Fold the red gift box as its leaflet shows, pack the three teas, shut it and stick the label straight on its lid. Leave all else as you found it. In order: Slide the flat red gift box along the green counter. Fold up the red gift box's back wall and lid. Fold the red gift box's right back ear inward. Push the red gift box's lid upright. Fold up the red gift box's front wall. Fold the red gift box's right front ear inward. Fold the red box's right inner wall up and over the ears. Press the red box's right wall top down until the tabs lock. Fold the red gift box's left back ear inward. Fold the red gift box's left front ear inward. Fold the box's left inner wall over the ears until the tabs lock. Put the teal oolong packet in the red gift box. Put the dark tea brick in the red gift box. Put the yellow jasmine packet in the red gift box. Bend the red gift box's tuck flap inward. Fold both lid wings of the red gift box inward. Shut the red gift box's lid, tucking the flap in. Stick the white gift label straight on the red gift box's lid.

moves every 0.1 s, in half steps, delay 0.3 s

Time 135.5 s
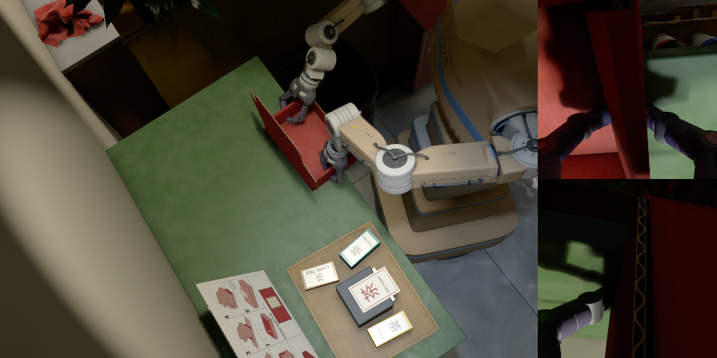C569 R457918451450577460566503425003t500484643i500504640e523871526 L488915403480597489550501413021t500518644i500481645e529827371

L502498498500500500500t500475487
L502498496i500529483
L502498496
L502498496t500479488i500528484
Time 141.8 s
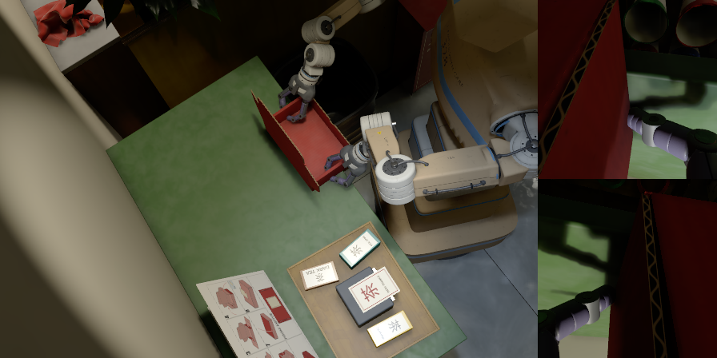C569 R457912451452578459567502426009t500483643i500508641e521869525 L490917401442580487551523417002t500506641i500487643e530830366

R504446484i500497498e466452489
R500480496
R500494500i500495498
Rt500501500i500495498
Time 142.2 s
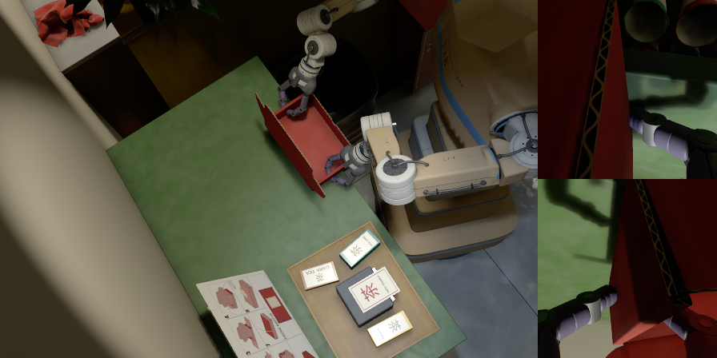C569 R459896449452577459567502426008t500484643i500509641e515861521 L490917401442580487551524417002t500507642i500488642e530830366

R504498494498496500500t500499502i500501502
R519498458492478502500t500511497i500485495e500496506
R537498419486458504500t500523489i500472483e500500498
R552500393484446504500t500533483i500469479
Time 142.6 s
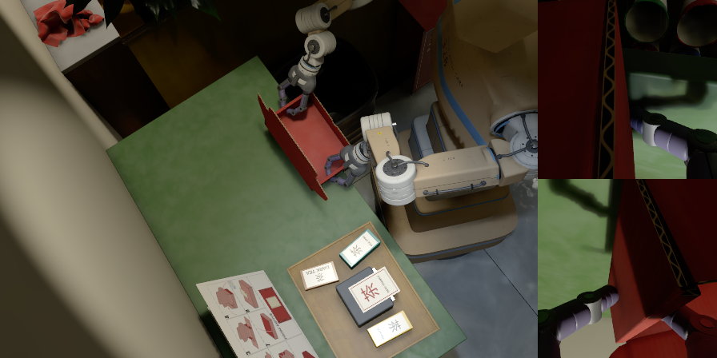C569 R459894448452578459567502426009t500484643i500510642e513859521 L489917401441580487551524418002t500507642i500488642e530830366

R566508373482440504500t500541481i500481487
R502498492500500500500t500551480i500492496 L502500494500500500500
R494502516504512496500t500565481i500502504 L500500496i500533479
Rt500555482i500498500
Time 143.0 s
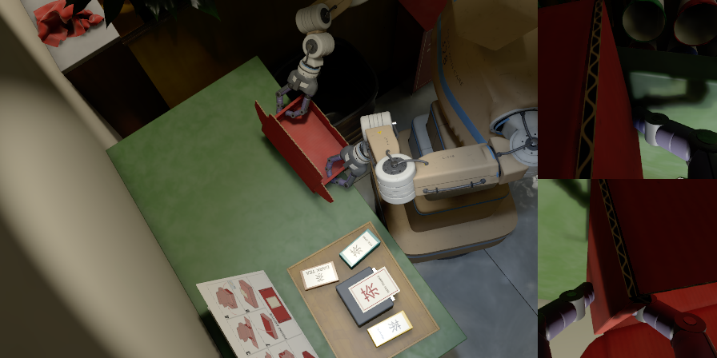C569 R461892439459573445581501441012t500461647i500489632e513858522 L490917400442580485552523417002t500510642i500491641e530830365

R518502488i500484488
Rt500539481i500481485
hold
hold
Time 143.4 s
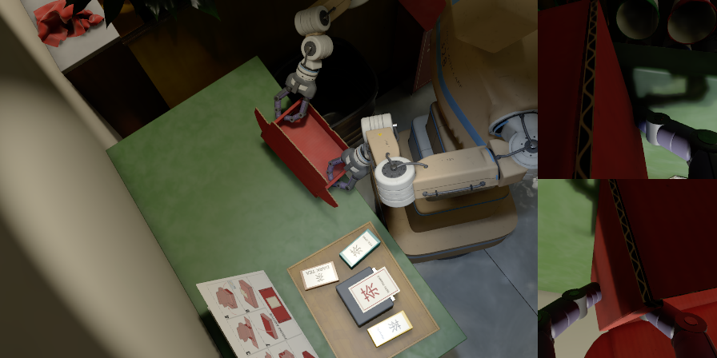C569 R460890438457572445581504441008t500472647i500497638e512857522 L491917398442580485552522418003t500511643i500492642e530830365

hold
hold
hold
hold
R514506488
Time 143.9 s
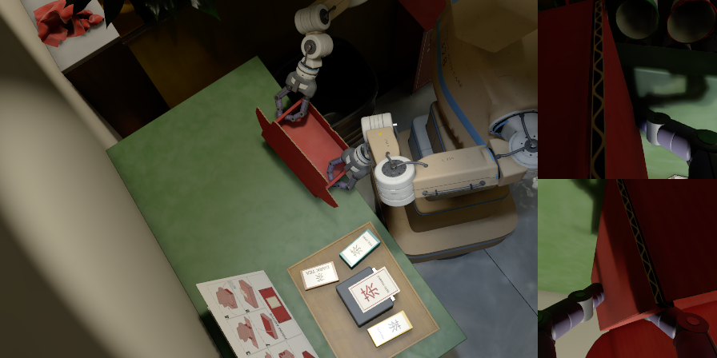C569 R460890438457572445581503442007t500474646i500498638e512857522 L491917398442580484552522418003t500511643i500492642e530830365

R512506490
R510508492498496496500
R508512494498500496500 L498502508500502498500
R506520496500506498500 L498502508496502496500
R504528498500510498500 L500500510494500496500
R504532500498510498500 L500500508494500496500
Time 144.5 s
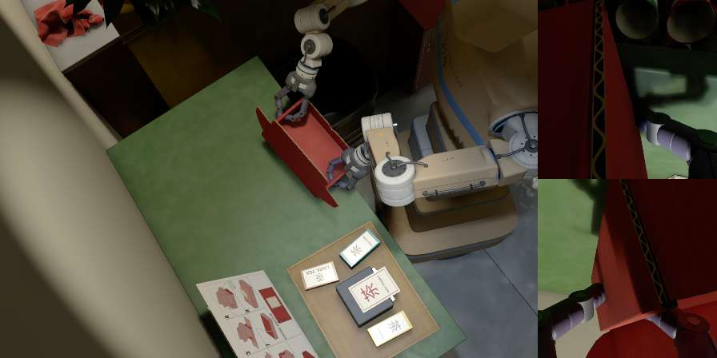C569 R460890439458572445581503442007t500475646i500499638e512857522 L491917398442580484552522418003t500511643i500492642e530830365

R504532500498510496500 L500500508494502496500e498490526
R504530498498512498500 L500500508494502496500e498486530
R504530496500512498500t500535483i500481488 L500500508494500496500e498488530
R506532496500512498500 L500500508494500496500e500492530
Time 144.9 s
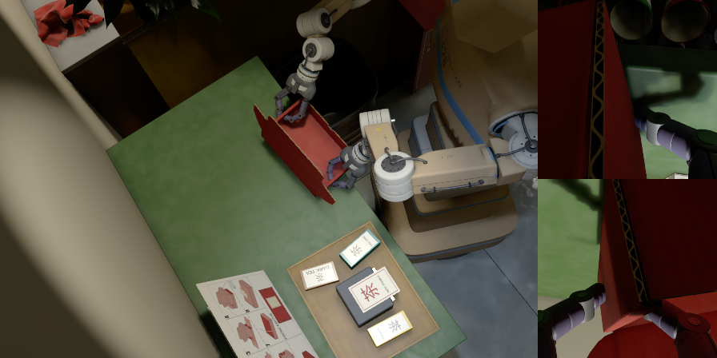C569 R458895440453572449576503435006t500476646i500498637e514860523 L490917398445581481553516417003t500511643i500492642e530829368

R506530494498512498500 L500500506494502496500e500490526
R508530494498512498500 L500500506494502496500
R508530494500512498500i500483490 L500500506494502496500e502494528
R508518492
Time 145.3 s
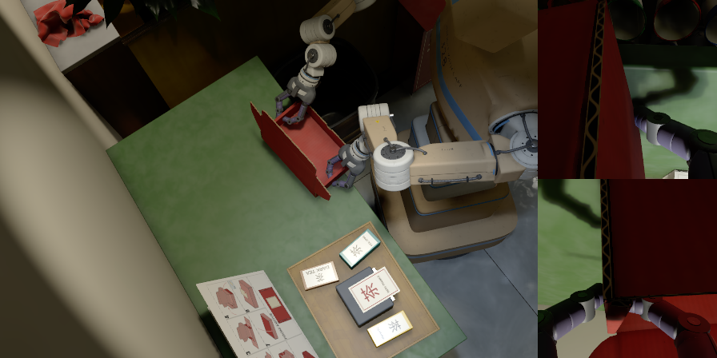C569 R457901442449572454569503428004t500476646i500497636e516864523 L490917398448582476554509416003t500511643i500492643e529826374

R508506492t500535482i500484492
hold
hold
R519500464498502500500 L502498474502504500500
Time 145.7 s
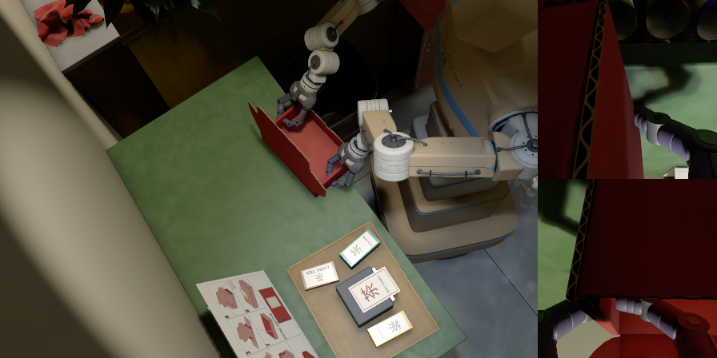C569 R456907442445573459562503422003t500476646i500496635e518866522 L490917398451583472554503416003t500511643i500492643e529824378

R527502436500506500500 L503496440502508500500
R529502422500508498500 L503494422502512502500
R529500422500508498500 L503494422502512502500t500472483
R529502430500508500500 L503494430502510502500
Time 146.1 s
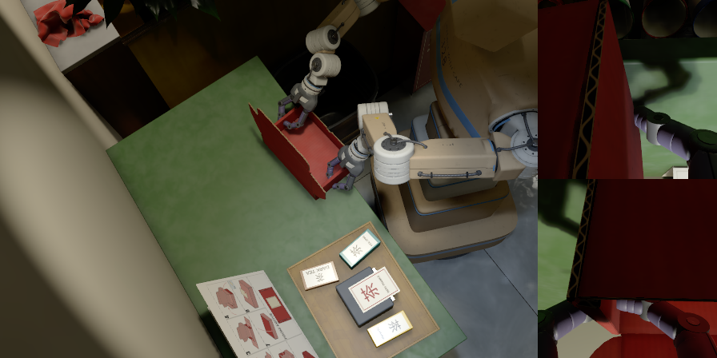C569 R457907439444572459561502421003t500477646i500496636e518867521 L491917394451583473552503415003t500511643i500492643e529824376

R529502432498508500500 L503496434500510502500e521502410
R527504432498508500500 L503498436500510502500e529512406
R527504434500506500500 L503498438502510502500e539512409
R523504450500504500500 L501500456e531510434
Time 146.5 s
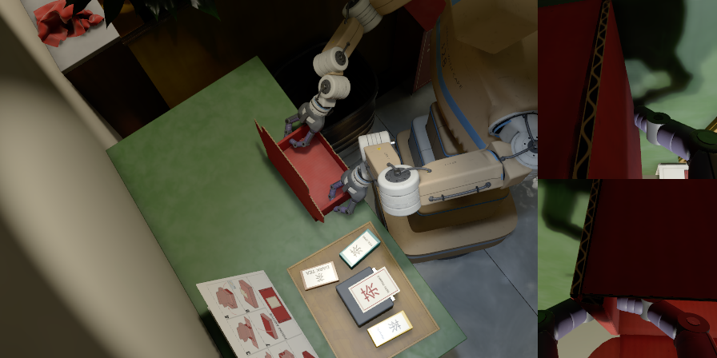C569 R461908425441573464555503416003t500477646i500497636e519868508 L491916377449583477546503411003t500511643i500492643e531821357

R516504470498502500500 L500502478502504500500e519508464
R510506484 L500502496
R508510492 L500504506
Ri500485492
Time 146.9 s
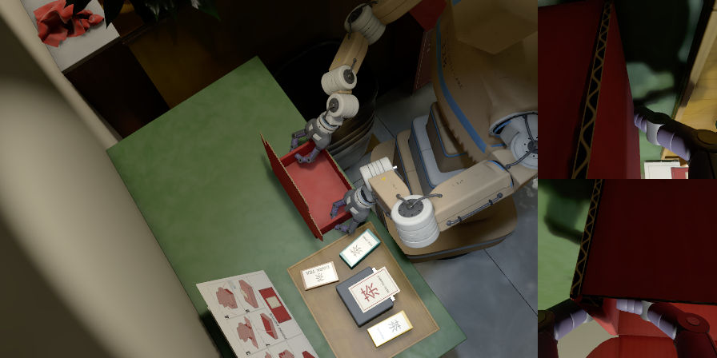C569 R465909414439573468550503413003t500477646i500497636e519866497 L492917364448583479541503409003t500511643i500492643e538822340

hold
L500504506
hold
Rt500527488i500488495 Lt500479489i500527484
Rt500510497i500496498 Lt500493497i500510496
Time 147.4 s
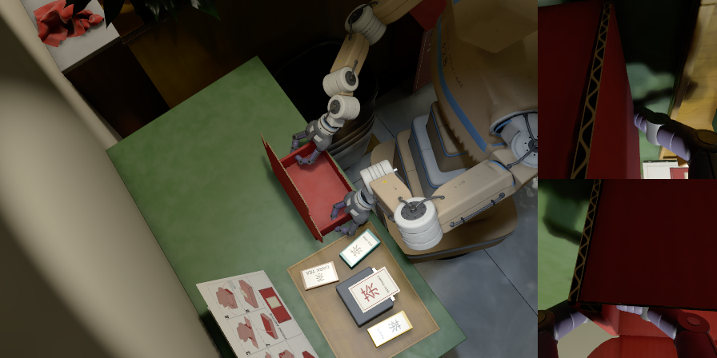C569 R465909413439572467550503413003t500477645i500497636e519866496 L492917363448583479541503409003t500511643i500492643e540823338

Rt500499500i500501500 Lt500501500i500499500
Rt500497500i500503501 Lt500502500i500498500
Rt500497500i500505501
Rt500494500i500521507
Rt500494500i500524508 L502502504
Rt500495500i500521508 Lt500498500
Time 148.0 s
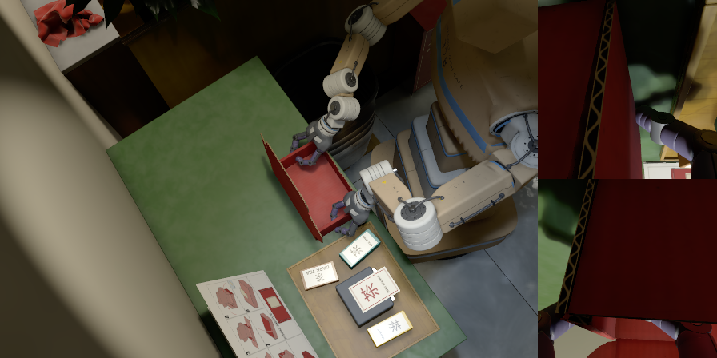C569 R465910413439572467550503414010t500472646i500498636e519866496 L491917364448583480541503409006t500514644i500491642e540823338

Rt500499500i500513504 Li500498502
Rt500504500i500507502 Li500497502
Rt500506500i500504501
Ri500503501 Lt500498499i500497502
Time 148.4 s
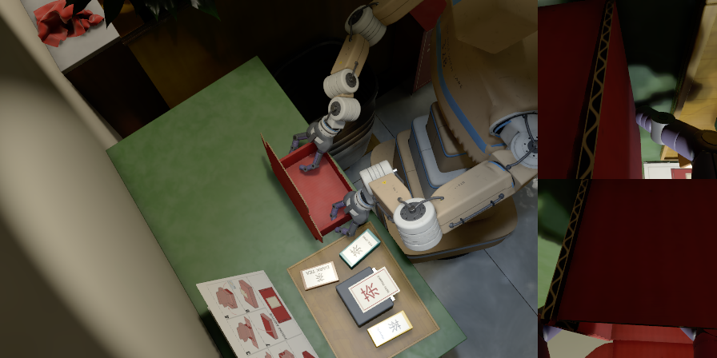C569 R466911412440573466551502414040t500465646i500522645e520866495 L491917364447583480541503409007t500514644i500491642e539823338

hold
Rt500503500i500501500 Li500496503
Rt500503500 Lt500497499
Rt500504500
R500494506t500504499 L502498504i500495503
R496490514t500504499 L504494504
R496488518 L504490504i500495503
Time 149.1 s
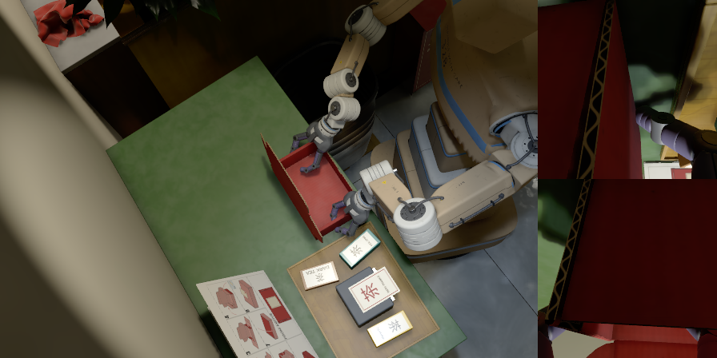C569 R466911412440573467551502414041t500470647i500527647e520866496 L491917364447583480541503409006t500514644i500491643e539823338

R496488518 L504488502t500497499
Rt500499500
R502494504t500498500 Lt500499499i500503498
Lt500501500
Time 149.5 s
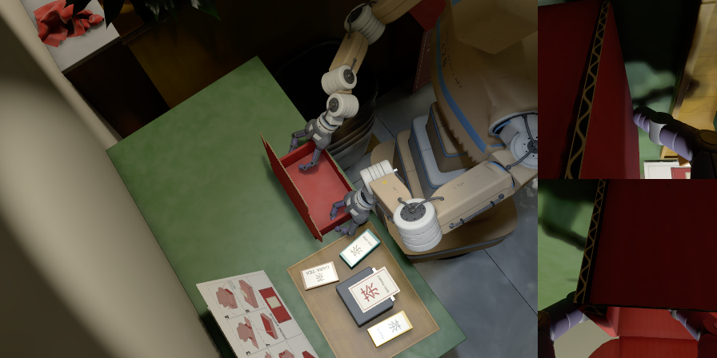C569 R465909415440573466551502414037t500473646i500528647e519866497 L492916364448583480541504409009t500512643i500486646e540822337

Li500504497
Li500504498
Li500504498
R502498504 L502494504
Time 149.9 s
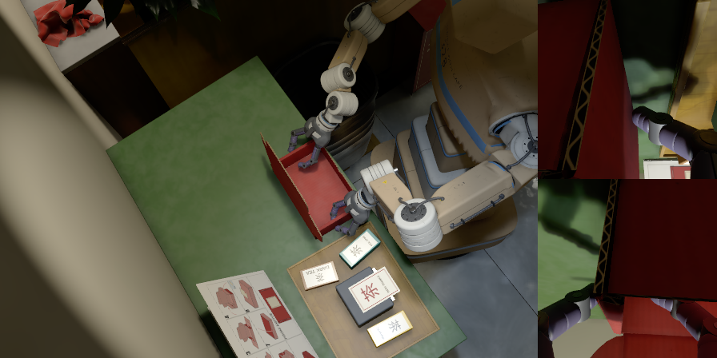C569 R464909415440573466551502414039t500472646i500528647e519866498 L492916364448583480541504409009t500512643i500487645e540822337

R502498508 L502494506i500504498
hold
hold
hold
Lt500509501i500494500
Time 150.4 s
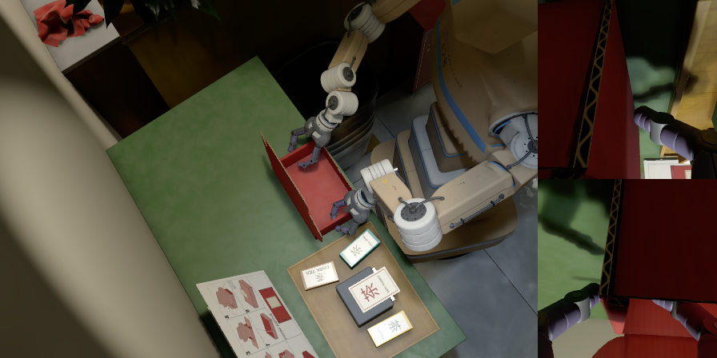C569 R464909416440573466551502414039t500472646i500528647e519867499 L492915364448583480541504409008t500513643i500489644e540822337

Lt500515502i500488501
Lt500514502i500485502
Lt500506502i500489503
hold
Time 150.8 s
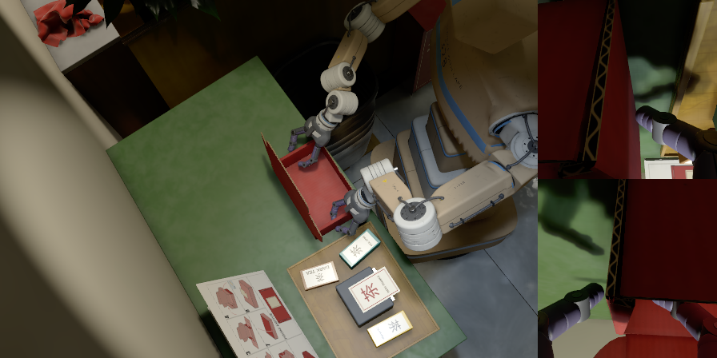C569 R464909416440573466551502414039t500472646i500528647e519867499 L492915364448583480541504409015t500518644i500487643e540822338

hold
hold
R504492502 L504492502
R510472506 L512468506
R518450510 L520440510
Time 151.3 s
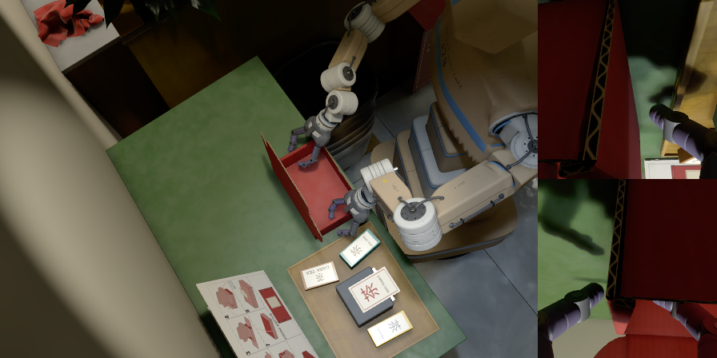C569 R464909416440573466551502414039t500472646i500528647e519867499 L492915364448583480541504409037t500527646i500474646e540822338

R522440514 L526420514
R522440514 L528412516e502436512
R514462508 L518440512498500500500e502454510
R506484504 L508476506e500482506
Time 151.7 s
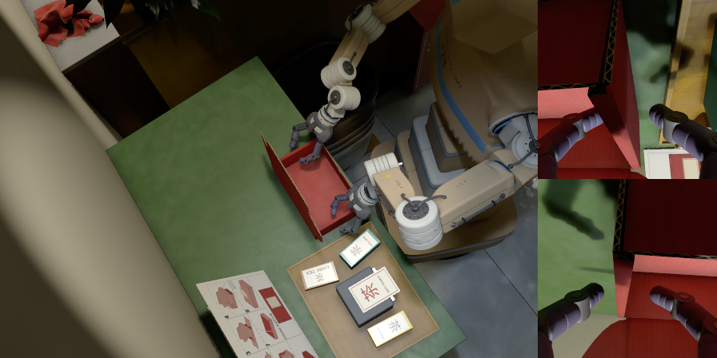C569 R467902417440572466551502414039t500472646i500528647e520868499 L494907365447583480540504409037t500527646i500474646e540818337

hold
hold
R502496502 L502496502
R502486502e500490498 L502486502e502514488
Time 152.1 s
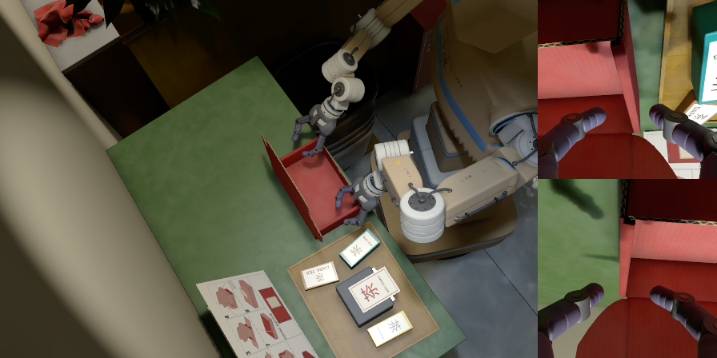C569 R469896419440573466551502414039t500472646i500528647e523870496 L497897367447583480540504409037t500527646i500474646e540808339

R502470502e502474498 L502470504e504520478
R502454500e504462496 L504456502e506514478
R504446502e504458494 L504446502e506494486
R504448504e502458494 L502448502e504476494
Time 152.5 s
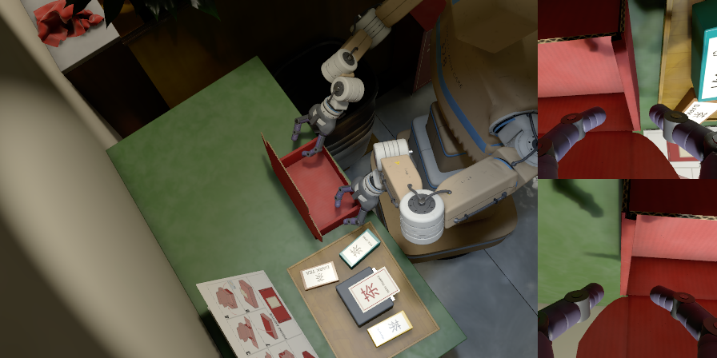C569 R468894419440573467551502414039t500472646i500528647e523870496 L497896367447583480540504409037t500527646i500474646e541809338

R502456504e500458500 L502456502e502468498
R502466502e498458506 L502466502e500468500
R502480502e496466510 L502480502e500480500
hold
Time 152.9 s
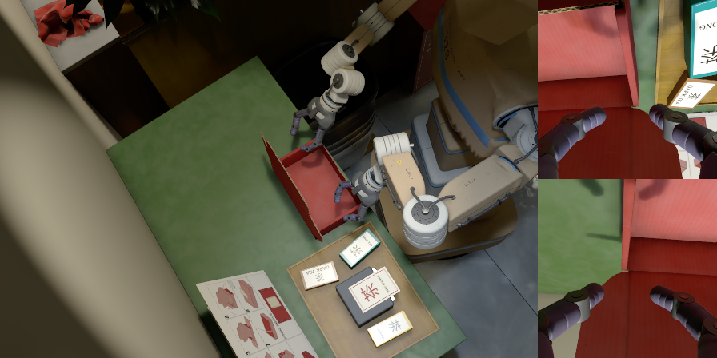C569 R469883419440573466551502414039t500472646i500528647e525862494 L497885367447583480540504409037t500527646i500474646e542808335

hold
hold
hold
hold
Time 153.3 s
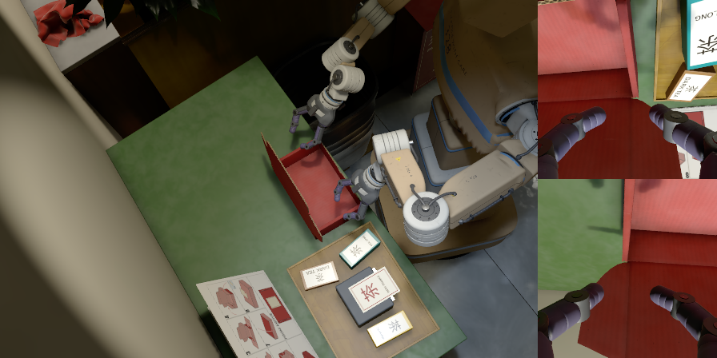C569 R469881419440573467551502414039t500472646i500528647e525856496 L497882367447583480540503409037t500527646i500474646e542803335

E510501
E535504
E568507
E598510
E615512
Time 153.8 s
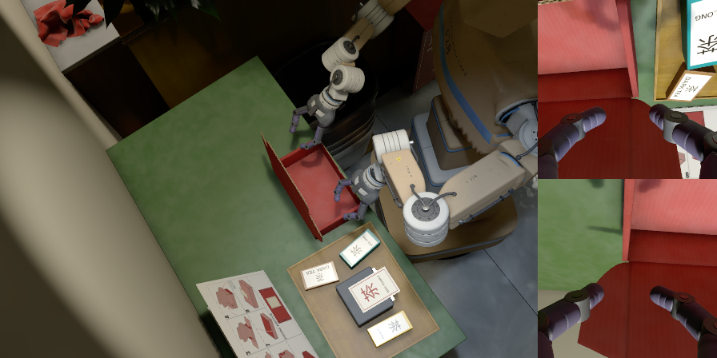C569 R469880419440573467551502414039t500472646i500528647e525856496 L497882367447583480540504409037t500527646i500474646e542803335

E613511
E592509
E557506
hold
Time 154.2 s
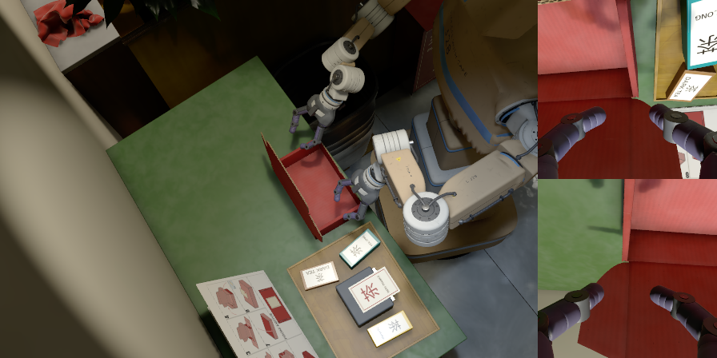C569 R469880419440573466551502414039t500472646i500528647e525856496 L497882367447583480540504409037t500527646i500474646e542803335

hold
hold
hold
hold
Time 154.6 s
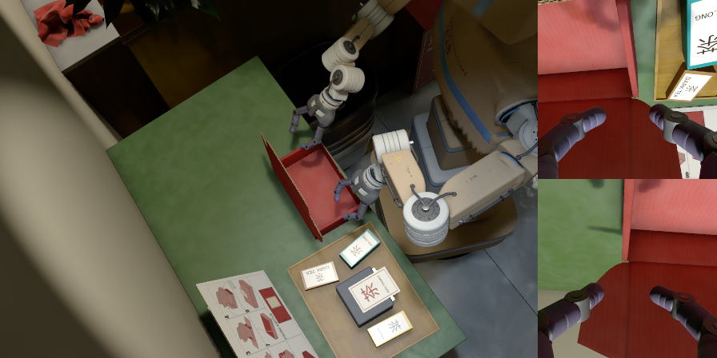C569 R469880419440573466551502414039t500472646i500528647e525856496 L497882367447583480540504409037t500527646i500474646e542803335

hold
L517510465511488496500t500506500i500494500e528488461
L531522427521474491500t500514500i500486500e561482426
L538528412528470489500e582498410
L539530417526472491500i500491500
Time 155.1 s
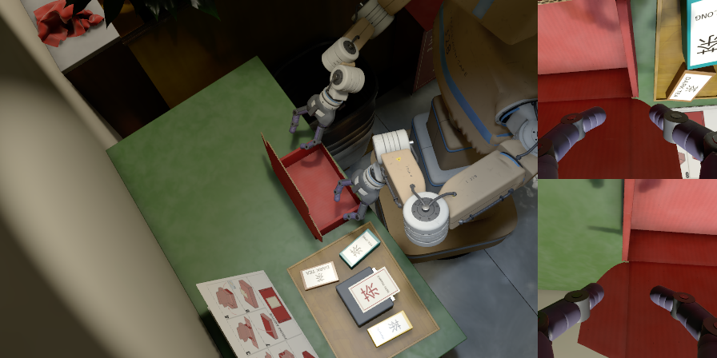C569 R469880419440573466551502414039t500472646i500528647e525856496 L497882366448583480541504409038t500527646i500473646e542803335

L538544440519476493500
L535554472512484495500
L521536491505492497500
hold
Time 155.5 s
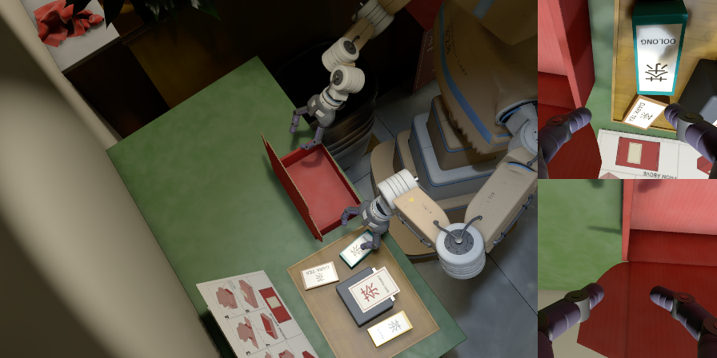C569 R469880418440573467551502414039t500472646i500528647e525856496 L505890348458589486561516422064t500541646i500460647e557803318

hold
hold
L503522503
L503548503500502500500
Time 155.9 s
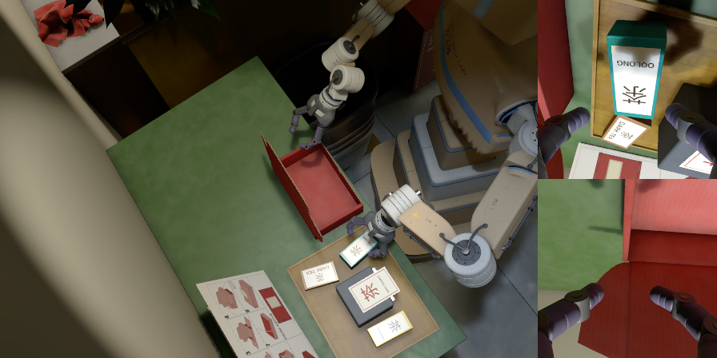C569 R469880419440573466551502414039t500472646i500528647e525856496 L509897346460591487565518426065t500541646i500460647e562808314

L503550503
L503540503
L502534504
L502524504
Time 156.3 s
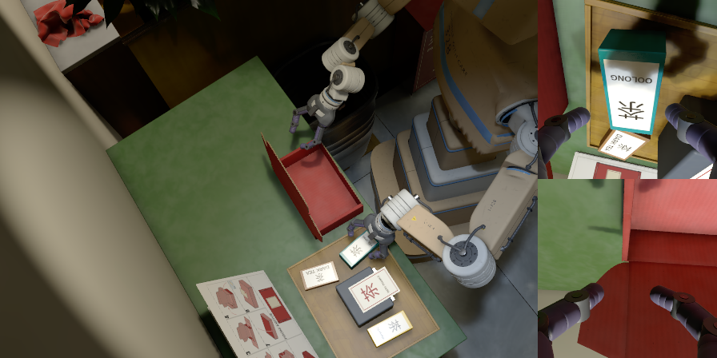C569 R469880419440573467551502414039t500472646i500528647e525856496 L509902346461591487565518426065t500541646i500460647e562811314

L502512501
hold
hold
hold
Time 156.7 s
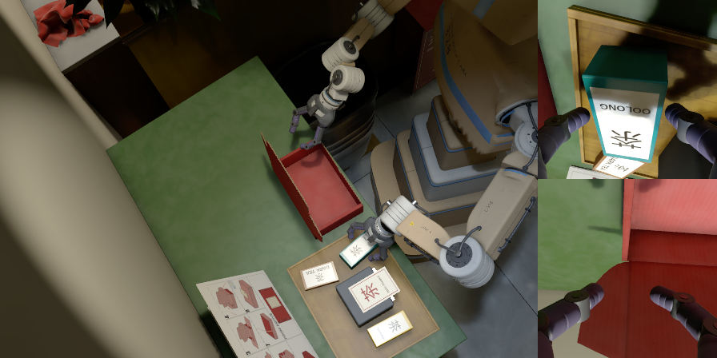C569 R469880419440573466551502414039t500472646i500528647e525856496 L509911346460591488564518426065t500541646i500460647e562816315

Lt500488500i500512500
hold
Lt500499500i500502500
Lt500498499i500505499
Lt500494498i500511497
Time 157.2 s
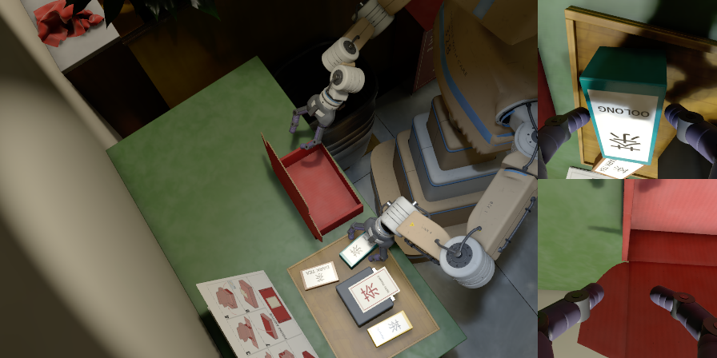C569 R469880419440573466551502414039t500472646i500528647e525856496 L509911346460591488564518426060t500538646i500462647e562817315

Lt500489498i500515497
L502484504
L503464503t500490498
L502436501
L502408501
